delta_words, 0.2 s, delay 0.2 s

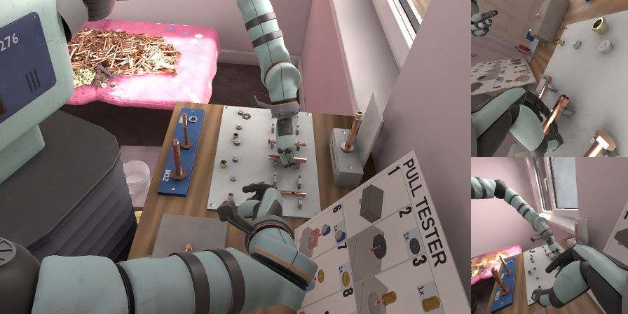R 25 492 377, -59 57 57, 70 0 71, 21, tips 13 16 104, 13 62 106, 5 37 62. L 156 654 611, 31 95 -3, 8 0 100, 4, tips 14 -26 90, 15 -48 91, 6 -37 60. Base. Camera 668, 3 72 69, 100 -4 0

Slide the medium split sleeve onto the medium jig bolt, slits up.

R right 0 close 1t500501500i500500500m500500500 L left 1 up 20 close 4t501496499i501503498m500500496 B500500500
